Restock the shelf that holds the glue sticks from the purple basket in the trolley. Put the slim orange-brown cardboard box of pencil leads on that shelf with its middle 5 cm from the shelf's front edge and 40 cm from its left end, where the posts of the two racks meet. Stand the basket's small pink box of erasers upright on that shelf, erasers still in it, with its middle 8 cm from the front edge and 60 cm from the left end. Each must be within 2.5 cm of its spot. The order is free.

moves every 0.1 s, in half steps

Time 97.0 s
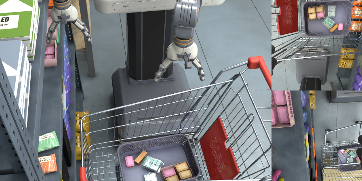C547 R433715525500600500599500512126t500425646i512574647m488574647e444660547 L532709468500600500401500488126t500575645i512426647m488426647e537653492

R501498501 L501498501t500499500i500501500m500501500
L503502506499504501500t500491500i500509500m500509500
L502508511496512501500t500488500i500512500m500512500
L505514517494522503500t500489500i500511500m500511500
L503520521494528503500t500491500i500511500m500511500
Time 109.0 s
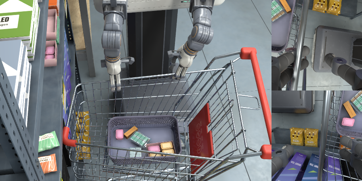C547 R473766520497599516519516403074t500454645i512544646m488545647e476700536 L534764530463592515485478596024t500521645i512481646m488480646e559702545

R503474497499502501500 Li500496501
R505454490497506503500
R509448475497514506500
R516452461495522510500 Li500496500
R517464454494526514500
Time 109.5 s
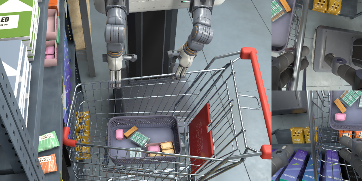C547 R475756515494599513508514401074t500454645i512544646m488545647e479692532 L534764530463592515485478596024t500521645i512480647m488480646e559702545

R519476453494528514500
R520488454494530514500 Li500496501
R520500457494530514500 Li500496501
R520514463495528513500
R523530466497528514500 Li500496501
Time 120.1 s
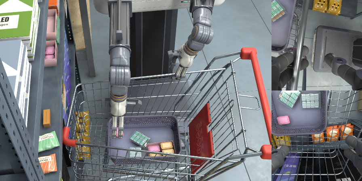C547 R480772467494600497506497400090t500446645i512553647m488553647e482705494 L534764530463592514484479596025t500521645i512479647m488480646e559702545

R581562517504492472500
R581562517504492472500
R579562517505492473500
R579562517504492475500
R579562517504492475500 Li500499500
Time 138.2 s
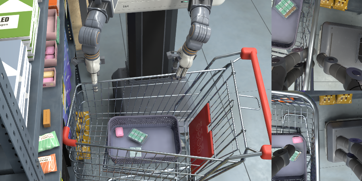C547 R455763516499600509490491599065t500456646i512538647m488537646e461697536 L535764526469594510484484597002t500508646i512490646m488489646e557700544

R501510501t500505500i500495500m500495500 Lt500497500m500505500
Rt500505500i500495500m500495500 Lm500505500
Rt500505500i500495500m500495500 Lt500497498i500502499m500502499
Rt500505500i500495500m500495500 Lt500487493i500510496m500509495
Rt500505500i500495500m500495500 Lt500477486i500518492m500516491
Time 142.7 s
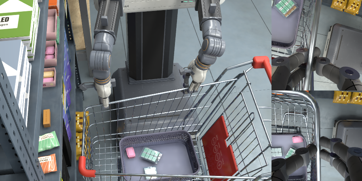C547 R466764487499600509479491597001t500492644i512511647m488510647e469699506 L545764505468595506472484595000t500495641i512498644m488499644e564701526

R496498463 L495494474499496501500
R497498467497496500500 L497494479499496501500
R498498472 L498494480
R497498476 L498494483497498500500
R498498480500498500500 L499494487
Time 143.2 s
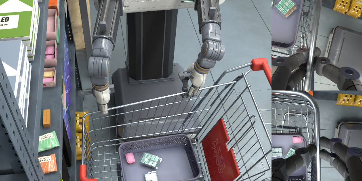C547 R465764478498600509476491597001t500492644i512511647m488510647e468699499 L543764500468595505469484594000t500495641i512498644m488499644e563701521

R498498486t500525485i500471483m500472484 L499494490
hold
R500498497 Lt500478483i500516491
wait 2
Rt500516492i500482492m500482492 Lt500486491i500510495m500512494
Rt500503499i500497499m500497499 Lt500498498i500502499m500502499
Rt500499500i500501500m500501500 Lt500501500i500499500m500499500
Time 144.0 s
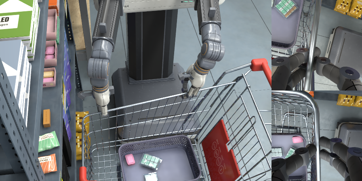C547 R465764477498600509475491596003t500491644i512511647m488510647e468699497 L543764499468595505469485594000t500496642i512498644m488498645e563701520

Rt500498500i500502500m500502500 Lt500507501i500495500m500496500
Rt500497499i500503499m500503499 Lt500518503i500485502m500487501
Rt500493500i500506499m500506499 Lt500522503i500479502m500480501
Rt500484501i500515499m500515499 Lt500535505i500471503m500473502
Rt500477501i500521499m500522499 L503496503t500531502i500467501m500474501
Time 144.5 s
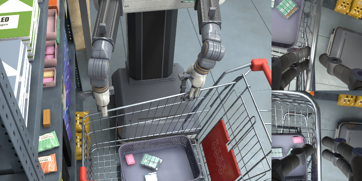C547 R465764477498600509475491596018t500483644i512518647m488518647e468699497 L543764498468595504469485594020t500517644i512480646m488480646e563701520

Rt500473501i500525500m500526500 Lt500522501i500479500
Rm500518500 Li500490500
Li500499500
Ri500504500
hold
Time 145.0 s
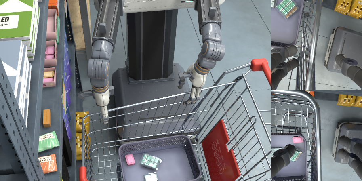C547 R465764477498600509475491596068t500457646i512542647m488542646e468699497 L543764498468595504469485594060t500539645i512461646m488463646e563701520

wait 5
L500496503
hold
hold
hold
R500490503
R500474503 L501496501
R500460508
R502448520
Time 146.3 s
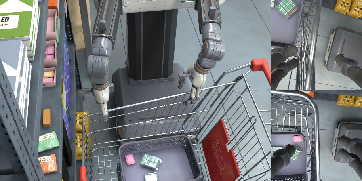C547 R465760477498600508475491596069t500456645i512543647m488542646e468696498 L543763498468595504469485594060t500539645i512462646m488463646e563701521

R501444534 L500492503
R501448543 L500476503
R501454548 L500460508
R501458554 L498448518
R501462554 L497446532
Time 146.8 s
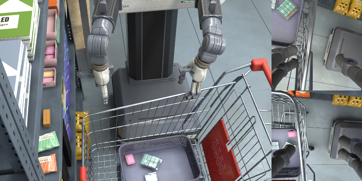C547 R465747489498600508475492596069t500456645i512543647m488542646e469685509 L543756500468595504469485594060t500539645i512462646m488463646e563695523

R500470547 L496448542
R501478534 L494452549
R501488518 L494458552
L494464552
L494472546
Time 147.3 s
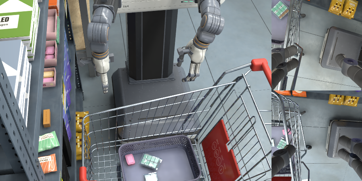C547 R465743496498600508475491596069t500456645i512543647m488542646e469682516 L542745511468595504469485594060t500539645i512462646m488463646e562685535

L496478534
L499488517
hold
hold
hold
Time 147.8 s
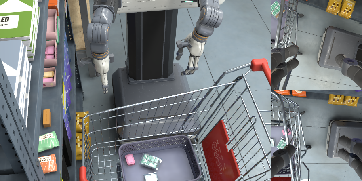C547 R465743496498600509475491596069t500456645i512543647m488542646e469682516 L541742517468595504469485594060t500539645i512462646m488463646e562683540

hold
L500498503
L500496503
hold
hold
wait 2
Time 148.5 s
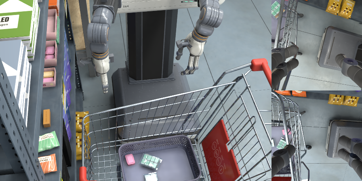C547 R465743496498600509475491596069t500456645i512543647m488542646e469682516 L541742517468595504469485594060t500539645i512462646m488463646e562683540

hold
hold
hold
hold
hold
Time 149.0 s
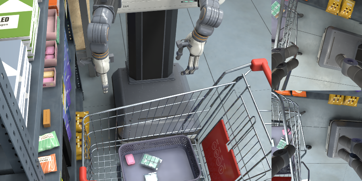C547 R465743496498600509475491596069t500456645i512543647m488542646e469682516 L541742517468595504469485594060t500539645i512462646m488463646e562683540

done
